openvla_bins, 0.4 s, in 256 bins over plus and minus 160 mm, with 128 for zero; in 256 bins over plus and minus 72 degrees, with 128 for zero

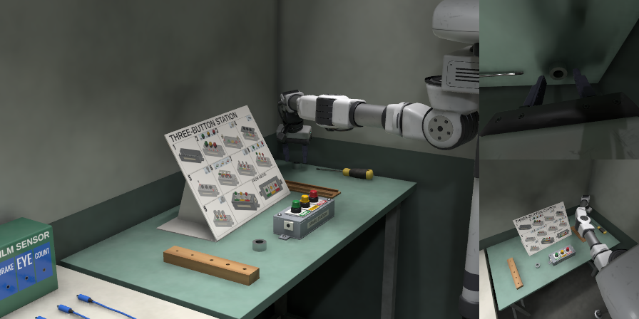R 194 -5 2309, 11 84 54, -94 -8 32, 53. Camera 675, -1 -96 -28

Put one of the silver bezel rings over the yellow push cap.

128 136 130 128 128 128 123
